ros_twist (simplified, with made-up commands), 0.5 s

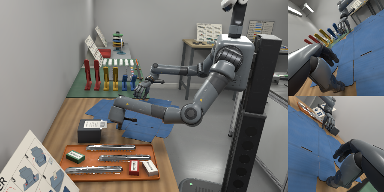R 573 -202 32, 16 39 -91, 32 85 42, 53, tips 16 11 124, 27 80 125, 6 80 125, -16 80 121. L 585 193 33, 14 -40 -91, -27 86 -42, 54, tips 13 -10 124, 27 -80 125, 6 -80 125, -16 -81 121. Base. Camera 173 1364 693, 22 -90 -37, -97 -26 5

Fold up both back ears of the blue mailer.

right_twist: {linear: {x: 0.000, y: 0.002, z: 0.000}, angular: {x: 0.00, y: 0.00, z: 0.00}}
right_gripper: {position: 0.050}
right_thumb: {thumb_x: 0.002, thumb_y: 0.008, thumb_z: 0.001}
right_index: {index_x: 0.000, index_y: 0.000, index_z: 0.000}
right_middle: {middle_x: 0.000, middle_y: 0.000, middle_z: 0.000}
right_ring: {ring_x: 0.000, ring_y: 0.000, ring_z: 0.000}
left_twist: {linear: {x: -0.003, y: -0.008, z: 0.004}, angular: {x: 0.00, y: 0.00, z: 0.00}}
left_gripper: {position: 0.040}
left_thumb: {thumb_x: 0.010, thumb_y: -0.011, thumb_z: 0.000}
left_index: {index_x: 0.000, index_y: 0.000, index_z: 0.000}
left_middle: {middle_x: 0.000, middle_y: 0.000, middle_z: 0.000}
left_ring: {ring_x: 0.000, ring_y: 0.000, ring_z: 0.000}
cmd_vel: {linear: {x: 0.000, y: 0.000}, angular: {z: -0.002}}
